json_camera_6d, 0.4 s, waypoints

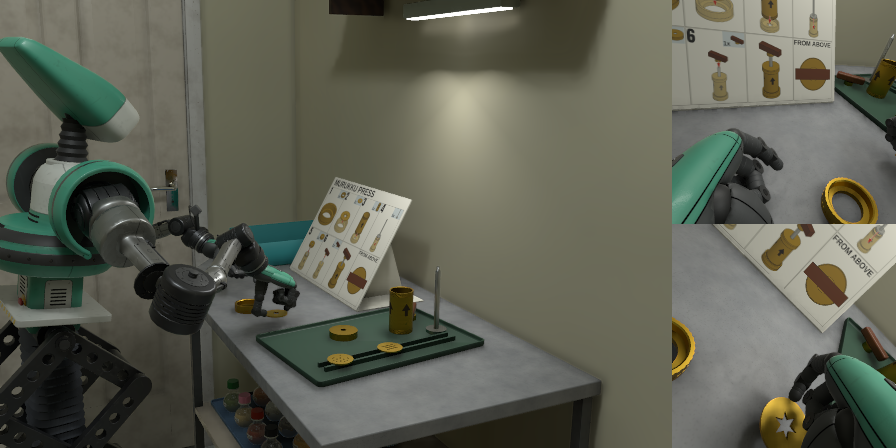R -138 208 1643, 0 98 21, 81 -12 57, 29, tips 16 17 107, 16 77 108, 6 45 63, -11 43 56, -22 42 51. L -249 144 1826, 29 81 -51, -92 9 -38, 53, tips 15 0 124, 15 -93 125, 6 -44 74, -10 -40 66, -21 -39 60. Base. Camera 1424, 0 -98 -21
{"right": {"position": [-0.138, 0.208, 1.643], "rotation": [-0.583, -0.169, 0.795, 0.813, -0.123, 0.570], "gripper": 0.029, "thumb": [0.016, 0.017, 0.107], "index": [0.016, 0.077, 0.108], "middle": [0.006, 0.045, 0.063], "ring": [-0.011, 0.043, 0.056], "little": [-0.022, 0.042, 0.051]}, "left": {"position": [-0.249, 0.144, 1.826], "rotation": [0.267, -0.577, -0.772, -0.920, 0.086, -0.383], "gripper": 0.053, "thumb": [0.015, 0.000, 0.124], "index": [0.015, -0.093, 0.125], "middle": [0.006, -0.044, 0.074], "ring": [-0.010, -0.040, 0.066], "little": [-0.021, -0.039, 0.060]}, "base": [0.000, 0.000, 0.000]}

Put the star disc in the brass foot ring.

{"right": {"position": [-0.191, 0.189, 1.715], "rotation": [-0.785, -0.131, 0.605, 0.619, -0.170, 0.766], "gripper": 0.014, "thumb": [0.017, 0.022, 0.105], "index": [0.017, 0.071, 0.106], "middle": [0.006, 0.045, 0.063], "ring": [-0.011, 0.043, 0.056], "little": [-0.022, 0.042, 0.050]}, "left": {"position": [-0.249, 0.144, 1.826], "rotation": [0.267, -0.578, -0.771, -0.920, 0.086, -0.383], "gripper": 0.053, "thumb": [0.015, 0.000, 0.124], "index": [0.015, -0.094, 0.125], "middle": [0.006, -0.044, 0.074], "ring": [-0.010, -0.040, 0.066], "little": [-0.021, -0.039, 0.060]}, "base": [0.000, 0.000, 0.000]}
